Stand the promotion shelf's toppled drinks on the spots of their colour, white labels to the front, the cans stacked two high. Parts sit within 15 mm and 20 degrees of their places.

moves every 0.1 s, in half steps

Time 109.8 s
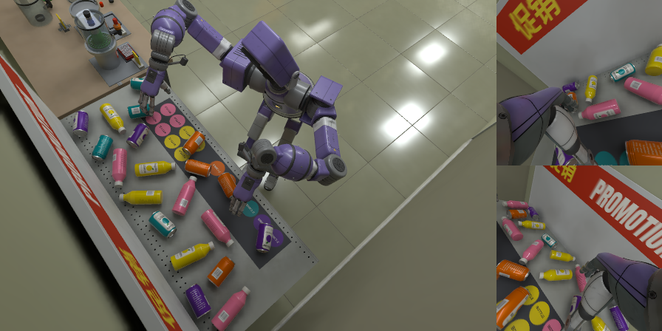C565 R430734428500600500450500414096t515488623i521606624m504606625r487607622e447711520 L508757342500600500550500587096t515512623i521394624m504394625r487393622e588741363

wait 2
R500502500 L500502500
Re498494501 Le503496501
Re497490504 L500502500e505492502
Re496488505 Le505490502
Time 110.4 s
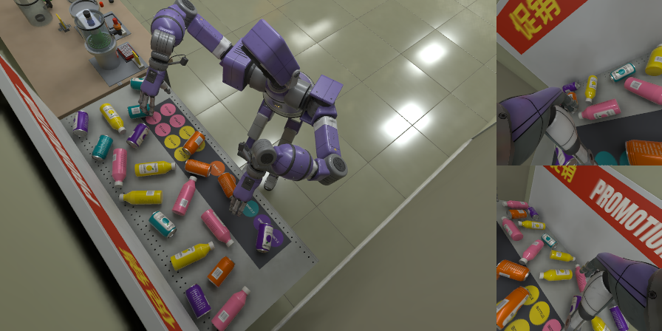C565 R430734428500600500450500414096t515488623i521606624m504606625r487607622e447710520 L508757342500600500550500587096t515512623i521394624m504394625r487393622e589740364

Re496488505 Le505490502
R500502500e496484505 Le506486503
Re496482505 L500504500e509484504
R500504500e494480506 Le509482504
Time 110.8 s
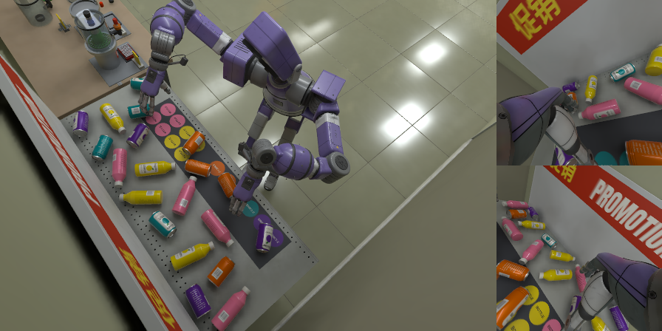C565 R430734428500600500450500414096t515488623i521606624m504606625r487607622e446707521 L508757342500600500550500587096t515512623i521394624m504394625r487393622e590737364

Re495476507 Le510480506
R499502498e497472506 Le508478507
Re496472505 Le508478507
Re497470506 Le509476509
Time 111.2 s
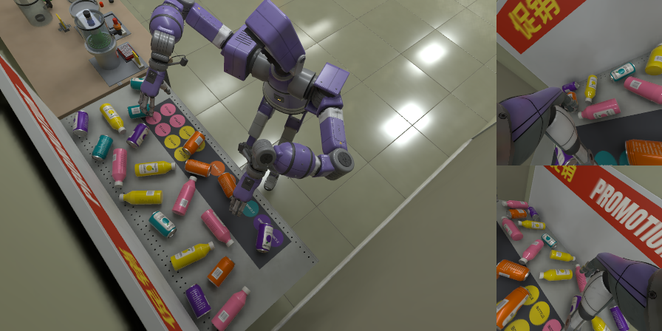C565 R430735428500600500450500414096t515488623i521606624m504606625r487607622e445701523 L508757342500600500550500587096t515512623i521394624m504394625r487393622e592733365

Re498468505 Le508474510
Re498466505 Le507474512
Re500462504 Le508472514
Re502458503 Le506470515
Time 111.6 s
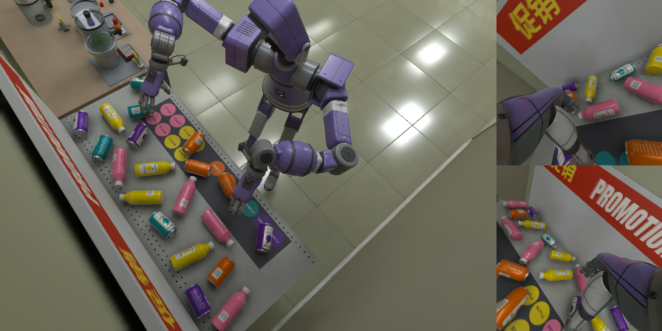C565 R430735428500600500450500413096t515488623i521606624m504606625r487607622e445693524 L508757342500600500550500587096t515512623i521394624m504394625r487393622e594727368

Re504456503 Le505470518
Re503452501 Le504470519
Re506448499 Le503466521
R500500500e507448496 Le501468522
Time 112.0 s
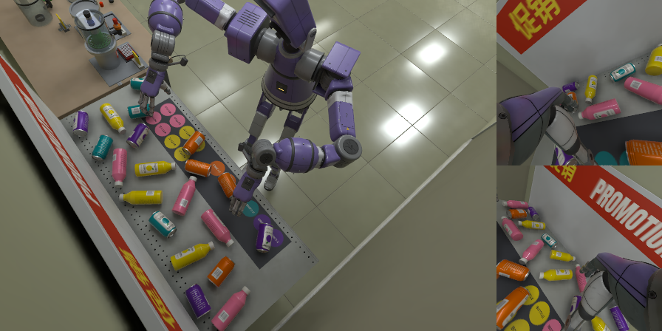C565 R430735428500600500450500413096t515488623i521606624m504606625r487607622e446682524 L508757342500600500550500587096t515512623i521394624m504394625r487393622e595719372

Re507458496 L500500500e500474521
R500498500e505468497 Le501480518
Re505476497 Le499486514
R500494500e504480500 L500494500
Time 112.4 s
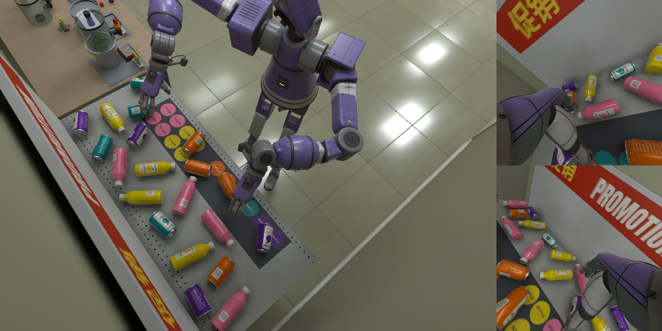C565 R430735428500600500450500413096t515488623i521606624m504606625r487607622e447675523 L508757342500600500550500587096t515512623i521394624m504394625r487393622e595715376

Re503486498
hold
R501500502
hold
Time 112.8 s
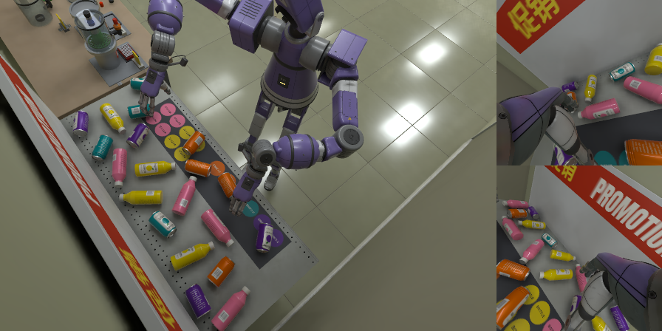C565 R430735428500600500450500413096t515488623i521606624m504606625r487607622e448673523 L508757342500600500550500587096t515512623i521394624m504394625r487393622e595714377

hold
hold
hold
R502484508498494501500
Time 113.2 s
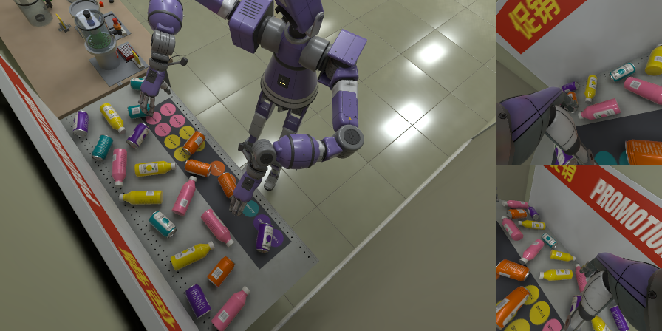C565 R430734428500600500450500413096t515488623i521606624m504606625r487607622e448673523 L508757342500600500550500587096t515512623i521394624m504394625r487393622e595713377

R506468515494486501500
R509452525492480502500
R510444531492476502500
R509446529492476502500
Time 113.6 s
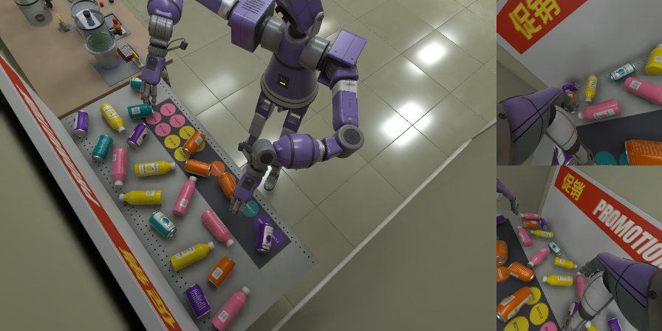C565 R432725433499600495462495408096t515488623i521606624m504606625r487607622e448680532 L508757342500600500550500587096t515512623i521394624m504394625r487393622e595713377

R507450526492478502500
R506460519494482501500
R505468518496486500500
R503482510498492501500
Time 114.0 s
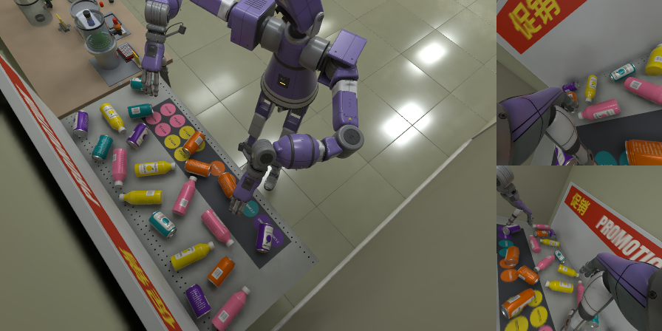C565 R433716437499599489477489403096t515488623i521606624m504606625r487607622e447690537 L508757342500600500550500587096t515512623i521394624m504394625r487393622e595713377

hold
R500498500
hold
B501500500
B507499502
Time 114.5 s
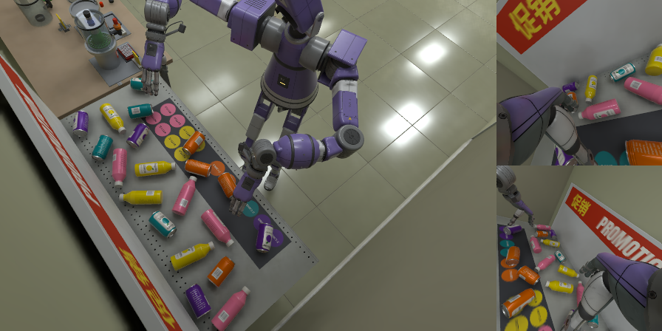C565 R433716437498599489477489403096t515488623i521606624m504606625r487607622e447690537 L508757342500600500550500587096t515512623i521394624m504394625r487393622e595713377

B519498504
B534498507
B546497509
B555496511
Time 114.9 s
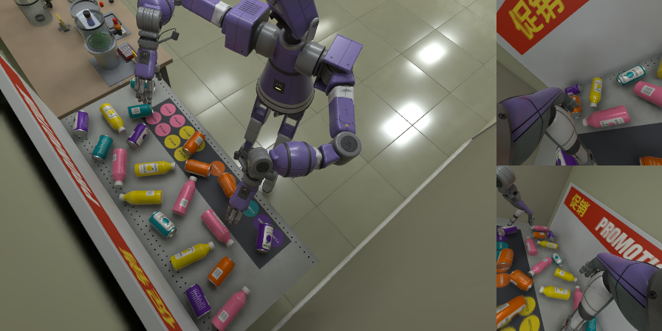C565 R427715425498599489479489403096t515488623i521606624m504606625r487607622e439690524 L503756331500600500548500588096t515512623i521394624m504394625r487393622e589713367

B559496513
B560496513
B557496512
B552496511
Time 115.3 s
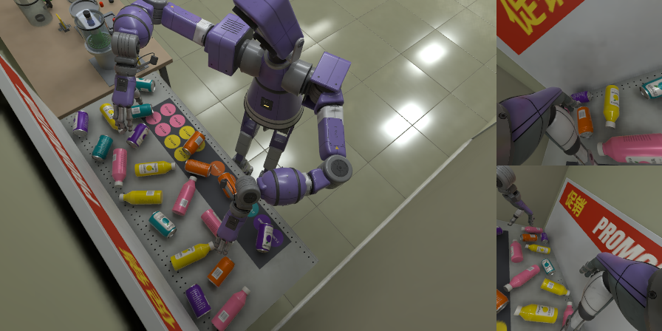C565 R414716397499599489483489402096t515488623i521606624m504606625r487607622e423690498 L494757306500600500545500589096t515512623i521394624m504394625r487393622e579713347

B543497509
B531498507
B518499504
hold
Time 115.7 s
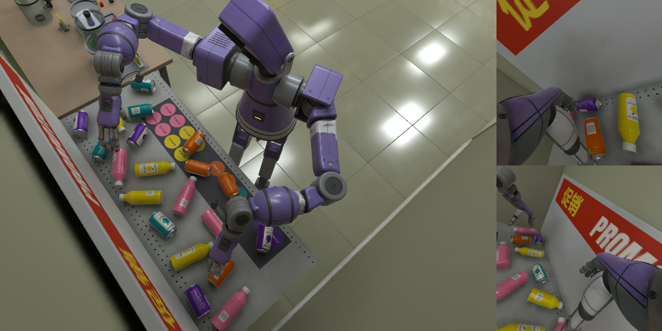C565 R408716382499599490485490402096t515488623i521606624m504606625r487607622e414690483 L490757292500600500543500590096t515512623i521394624m504394625r487393622e574713335

hold
hold
hold
hold
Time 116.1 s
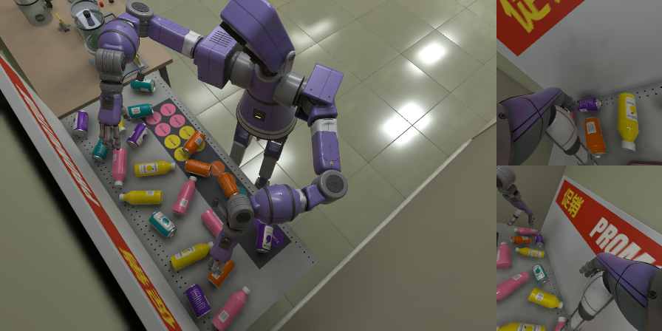C565 R409715383499599489485489402096t515488623i521606624m504606625r487607622e415690483 L491756294500600500543500590096t515512623i521394624m504394625r487393622e574713335

hold
hold
hold
hold
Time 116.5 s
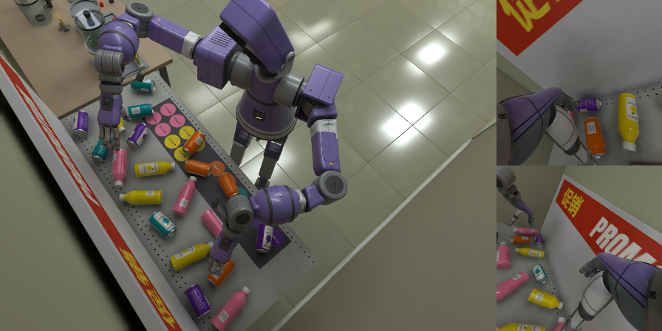C565 R408716382499599489485489402096t515488623i521606624m504606625r487607622e414690483 L490756293500600500543500590096t515512623i521394624m504394625r487393622e574713335

hold
L511504503500506500500t500496501i500504501m500504500r500505500
L523506508501514502500t500490501i500510501m500510500r500510500
L533510514504522503500t500490501i500507501m500512500r500512500
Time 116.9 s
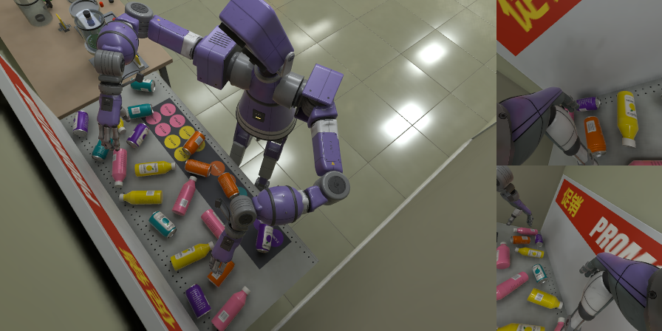C565 R408716382499599489485489402096t515488623i521606624m504606625r487607622e414690483 L493757294500600500547500588094t515507624i521400625m504398625r488398622e578714335

L541512516504528503500t500494500i500505500m500505500r500505500
L545516516505534504500t500499500i500501500r500503500
L546518518506536506500t500492501i500505500m500502500
L549518518506534506500t500498500i500501500
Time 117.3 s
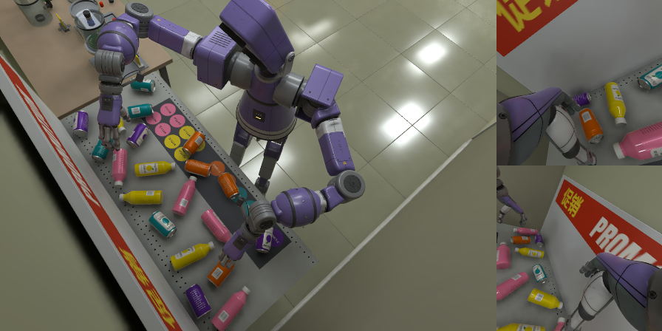C565 R408716382499599489485489402096t515488623i521606624m504606625r487607622e414690483 L502761297497600504567499574081t515500625i521405626m504404625r488405622e591716338

L548516517506534506500t500495500i500502500m500501500r500501500
L546516518507536508500t500502500m500501500
L544518517507536508500
L543516515508536507500t500503500
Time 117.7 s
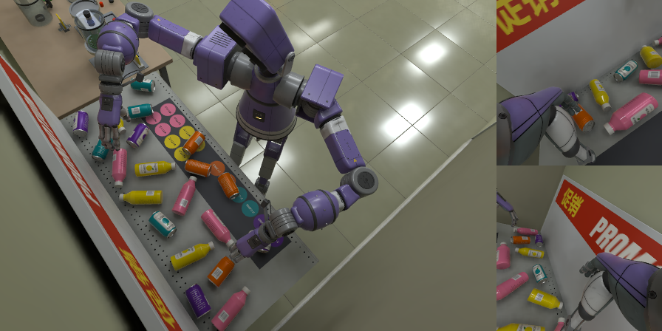C565 R408716382499599489485489402096t515488623i521606624m504606625r487607622e414690483 L512764301494599509584500554077t515499625i521407626m504406625r488406622e603718342

L541516516508534507500
L538514515507534508500
L538516515508534507500e517504511
L538516515508536507500
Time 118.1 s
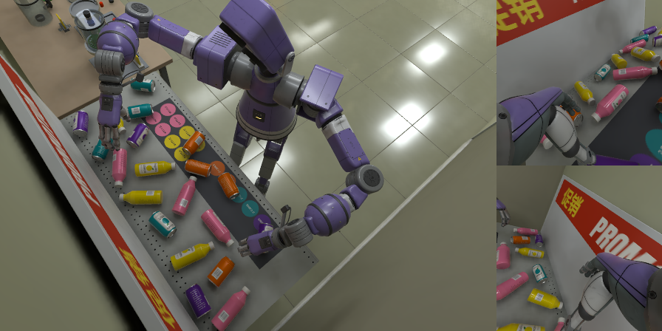C565 R408716382499599489485489402096t515488623i521606624m504606625r487607622e414690483 L520767305492598516594503533078t515500625i521407626m504407625r488406622e608720345

L537514516508536507500
L535516517510536506500
L532514516510534506500
L528514514511532508500
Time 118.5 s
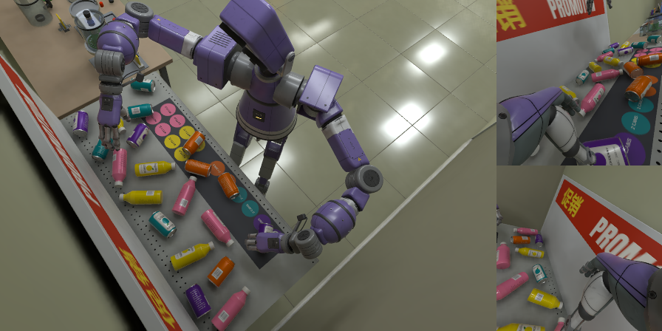C565 R408716382499599489485489402096t515488623i521606624m504606625r487607622e414690483 L528770308492597525600506507078t515500625i521407626m504407625r488406622e609723346

L526514513508530507500
L520516512507526505500
L517520511508522502500
L511522508505514502500
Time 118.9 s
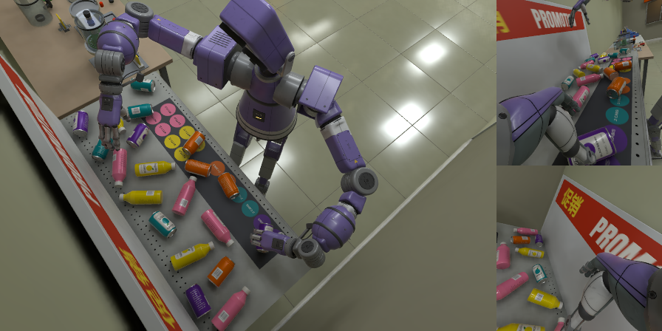C565 R408716382499599489485489402096t515488623i521606624m504606625r487607622e414690483 L534774312494594534598511485078t515500625i521407626m504407625r488406622e606726345

L506524506503510501500
L504516503503506501500
hold
hold
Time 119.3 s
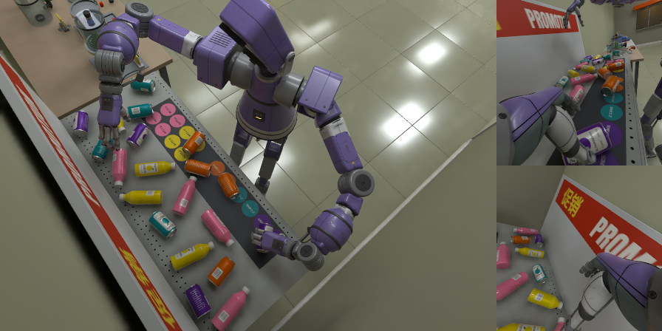C565 R408716382499599489485489402096t515488623i521606624m504606625r487607622e414690483 L535777313495593536597513480078t515500625i521407626m504407625r488406622e604728345

hold
L497514499
L496528500501500502500
L496538500
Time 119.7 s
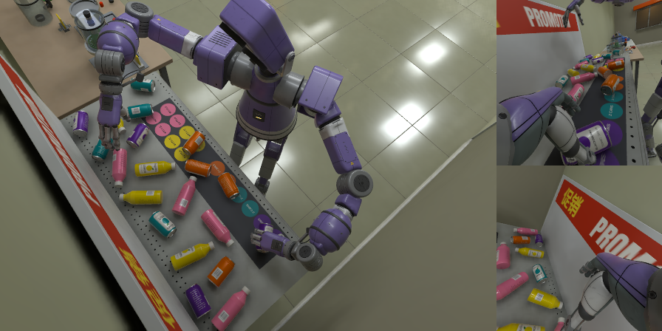C565 R408716382499599489485489402096t515488623i521606624m504606625r487607622e414690483 L534780313495593536597513480078t515500625i521407626m504407625r488406622e603729345

L497542499499498503500t500499500i500502500m500503500r500503500
L496542500t500493500i500508500m500508500r500508500e491512500
L496536500t500490500i500511500m500512500r500512500
L497528499t500490500i500511500m500512500r500512500
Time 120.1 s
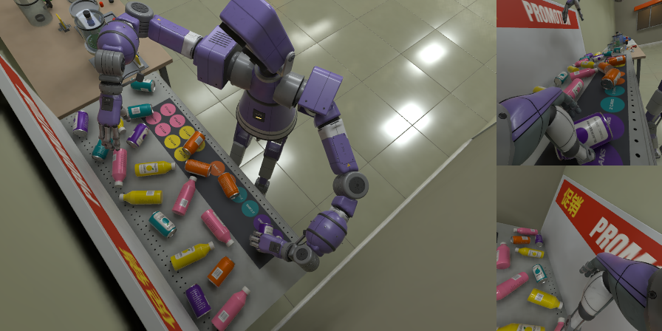C565 R408716382499599489485489402096t515488623i521606624m504606625r487607622e414690483 L533789313493593536597514481065t515494625i521414626m504414625r488414622e600732345

L498522501t500490500i500511500m500512500r500512500
L498512501t500491500i500512500m500512500r500512500
L500508500t500497500i500501500m500501500r500501500
Lt499484498i500504499m500501499r500501500
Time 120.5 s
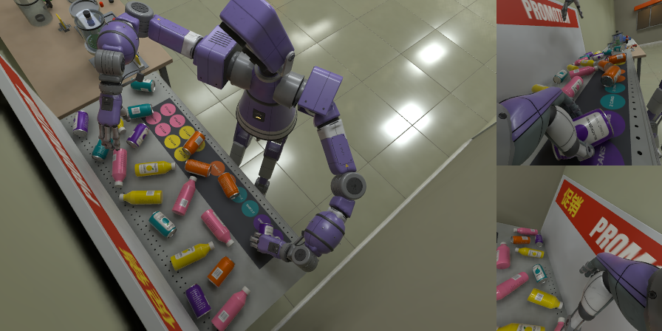C565 R408716382499599489485489402096t515488623i521606624m504606625r487607622e414690483 L533791313493593536597515481053t517491625i521424626m504423626r488424622e599734345

Lt499472495i500509498m500503498r500502499
Lt499470494i500514497m500507498
Lt499470494i499518497m500512498
Li499519497
hold
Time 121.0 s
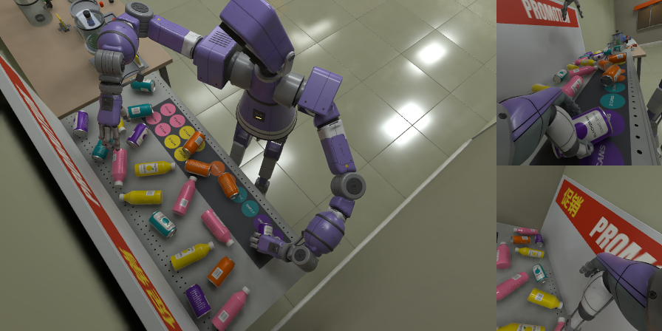C565 R408716382499599489485489402096t515488623i521606624m504606625r487607622e414690483 L533792313493593536597514481051t517488625i521422625m504422626r487422621e599734345

Li500518497
hold
L503492501
L503480501t498470494
L502458499
L502444499
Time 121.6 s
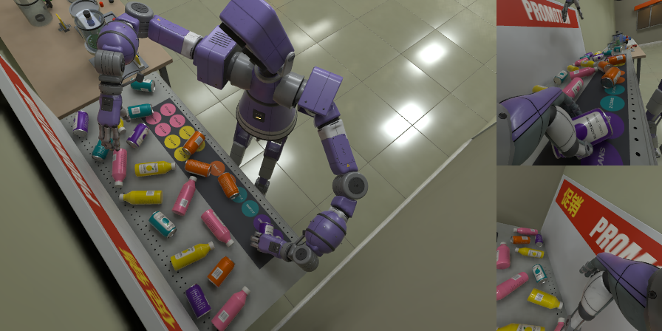C565 R408716382499599489485489402096t515488623i521606624m504606625r487607622e414690483 L533788313493593536597514481051t515488625i521423625m504422626r487422622e601732345

L503440498
L503448501
L502466499
hold
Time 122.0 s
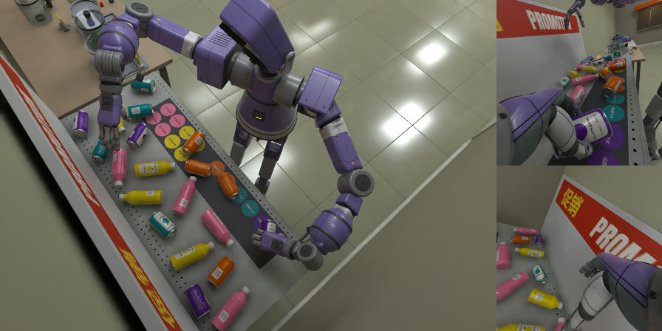C565 R408716382499599489485489402096t515488623i521606624m504606625r487607622e414690483 L534777312494593536597514481051t515488625i521423625m504422626r487422622e604728345

hold
hold
L501494502496502505500
L501490502490502510500
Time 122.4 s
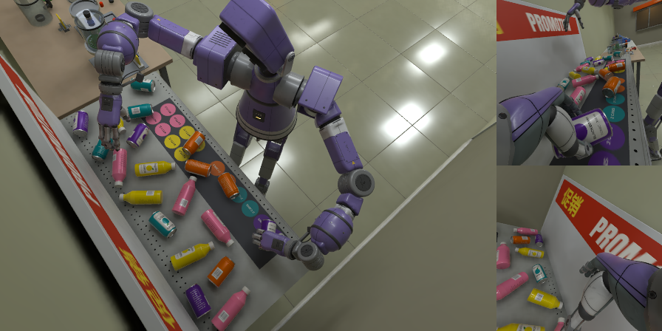C565 R408716382499599489485489402096t515488623i521606624m504606625r487607622e414690483 L534777312492593535597515480051t515488625i521423625m504422626r487422622e604728345

L504494503484502516500
L505500504478504519500e536498519
L506502503474504519500
L506504503471502521500
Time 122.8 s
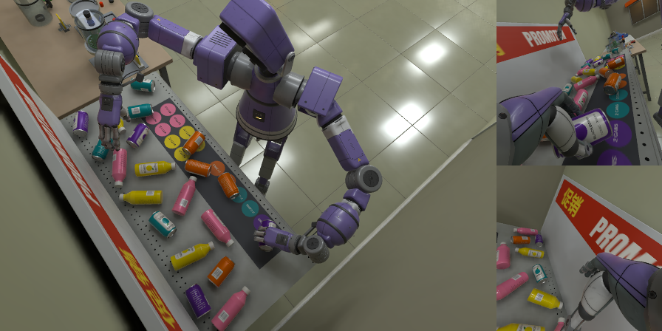C565 R408716382499599489485489402096t515488623i521606624m504606625r487607622e414690483 L534777312479596518593525474051t515488625i521423625m504422626r487422622e611728349

L506506503468500520500
L509506504467500518500
L509506504466500517500
L509508504467500514500
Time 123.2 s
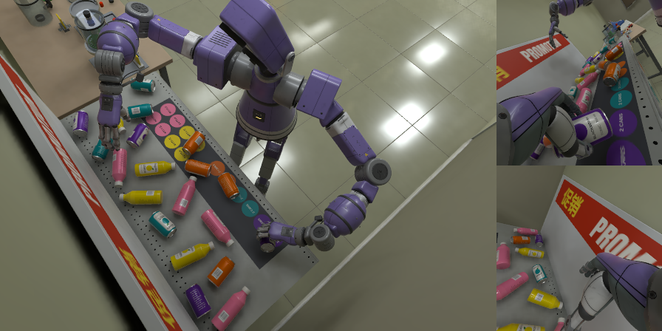C565 R408716382499599489485489402096t515488623i521606624m504606625r487607622e414690483 L535779312466594494589531467051t515488625i521423625m504422626r487422622e621728355

L509508504467498514500
L509506504466498512500
L510506506466498510500
L510508506466496510500e528484526
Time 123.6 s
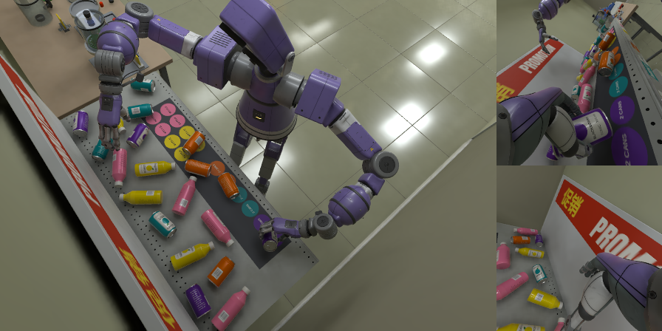C565 R408716382499599489485489402096t515488623i521606624m504606625r487607622e414690483 L537780312458585470587529461051t515488625i521423625m504422626r487422622e628727362

L509508504468496509500
L509506504468496509500
L508506507470496508500
L510506506469496506500
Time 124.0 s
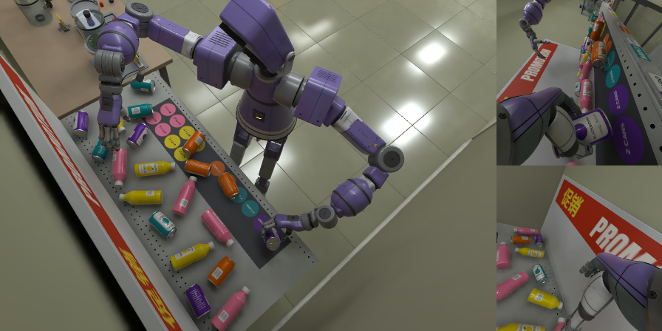C565 R408716382499599489485489402096t515488623i521606624m504606625r487607622e414690483 L539781312454573449587525457051t515488625i521423625m504422626r487422622e633725367

L510506506471496505500
L507506505472496504500
L506504506476496502500e511516524
L506504506478496501500e510522526
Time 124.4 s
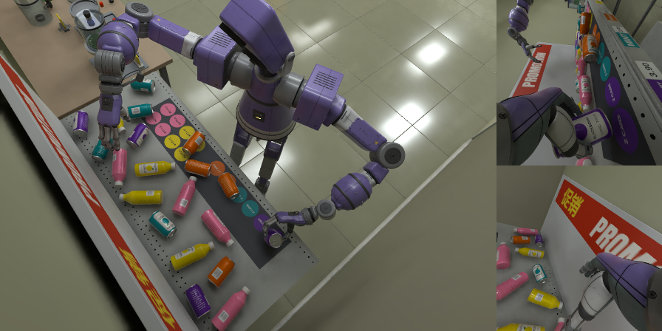C565 R408716382499599489485489402096t515488623i521606624m504606625r487607622e414690483 L540782313454560435588519456051t515488625i521423625m504422626r487422622e636726372

L507504505478496501500e508526530
L507500505478496501500e507528533
L507502505479496500500e506532536
L506506506481494499500e503534535
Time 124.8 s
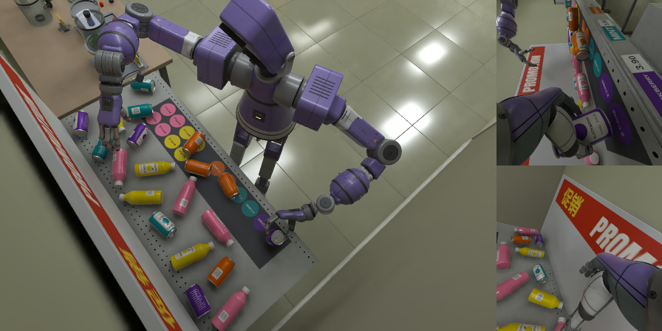C565 R408716382499599489485489402096t515488623i521606624m504606625r487607622e414690483 L542783314456549425589512456051t515488625i521423625m504422626r487422622e638733379

L505500504481494499500e502528533
L506502506483494498500
L506504506485496497500
L506502506486496496500
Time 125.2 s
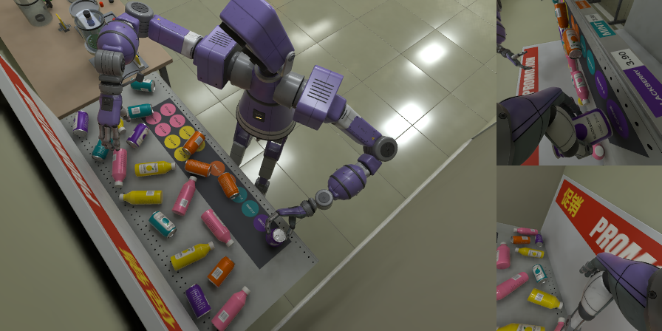C565 R408716382499599489485489402096t515488623i521606624m504606625r487607622e414690483 L544783314460540417591505458051t515488625i521423625m504422626r487422622e639738386

L504502507487496498500e500520525
L504504507489496497500e498522524
L503508505492496498500
L502512503495498498500
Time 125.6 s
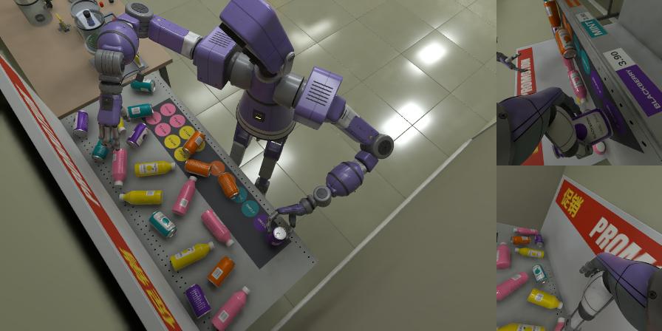C565 R408715382499599489485489402096t515488623i521606624m504606625r487607622e414690483 L544784315463534414592501461051t515488625i521423625m504422626r487422622e638742391

L501518502497498499500
L500516500
L500512500e492518511
L501510502e492516511
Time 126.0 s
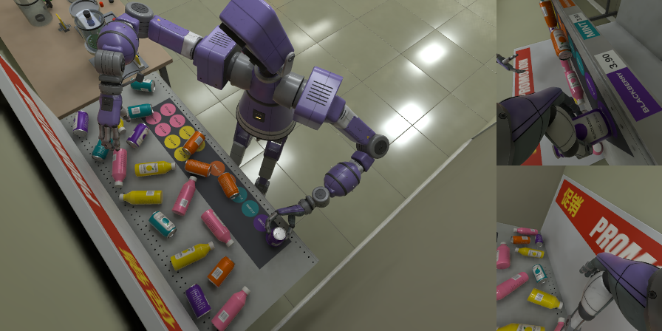C565 R408716382499599489485489402096t515488623i521606624m504606625r487607622e414690483 L544787316463533413592500461051t515488625i521423625m504422626r487422622e637747394

L501506502e494510506
Le498502501
hold
L500500500
Lt500477496i499512498m501508498r501503500
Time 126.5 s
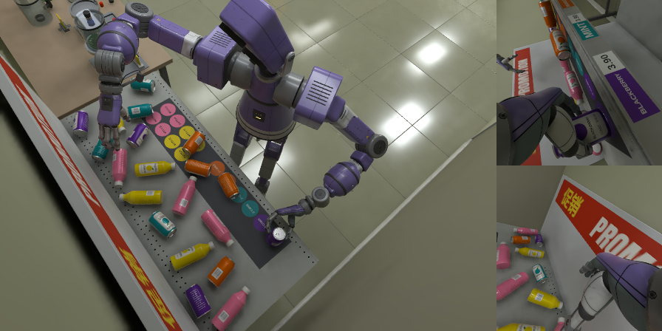C565 R408716382499599489485489402096t515488623i521606624m504606625r487607622e414690483 L545788316463533413592500461051t515488625i521423625m504422626r487422622e636748394

Lt500492499i500504499m500503499r500501500
L500500500500498500500t500501500i500499500m500499500r500499500
Lt500501500i500499500m500499500r500499500e499502503
Lt500501500i500498500m500498500r500498500
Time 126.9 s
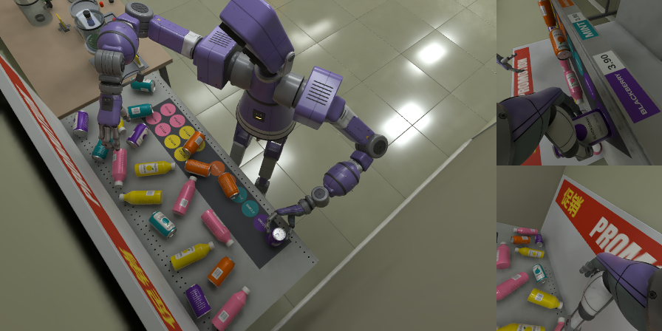C565 R408716382499599489485489402096t515488623i521606624m504606625r487607622e414690483 L544788316464533413593500462055t515491625i521421625m504420626r487421622e636748394

Lt500501500i500498500m500498500r500497500
L501500502t500504500i500495500m500495500r500495500
L502498508500502500500t500507500i500490500m500491500r500491500
L506494515t500508500i500488500m500489500r500489500e505500518
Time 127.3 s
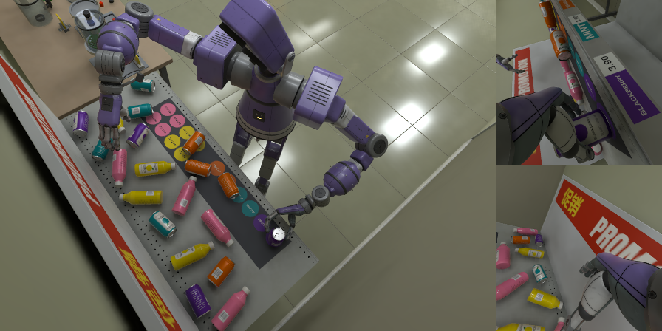C565 R408716382499599489485489402096t515488623i521606624m504606625r487607622e414690483 L545788316464533413592500462064t515494625i521415626m504415626r487415622e636748395

L510488526i500492500e510496531
L515478535e515486535
L515458531e524466523
L510442517
